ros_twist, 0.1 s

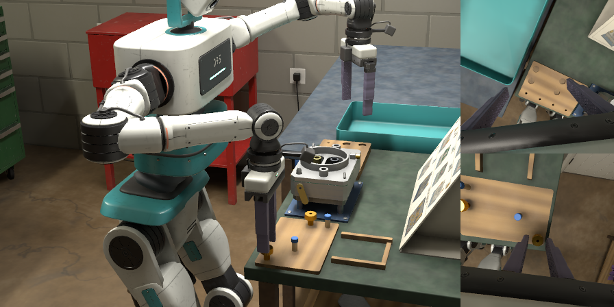R 393 -367 50, 0 0 -100, 4 -100 0, 38. L 442 260 148, 0 0 -100, 59 -81 0, 128. Base. Camera 826 -1628 794, -34 86 -38, 93 36 -4

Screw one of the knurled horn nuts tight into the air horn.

right_twist: {linear: {x: 0.001, y: 0.000, z: -0.036}, angular: {x: 0.00, y: 0.00, z: 0.00}}
right_gripper: {position: 0.038}
left_twist: {linear: {x: 0.000, y: 0.000, z: 0.000}, angular: {x: 0.00, y: 0.00, z: 0.00}}
left_gripper: {position: 0.128}
cmd_vel: {linear: {x: 0.000, y: 0.000}, angular: {z: 0.00}}
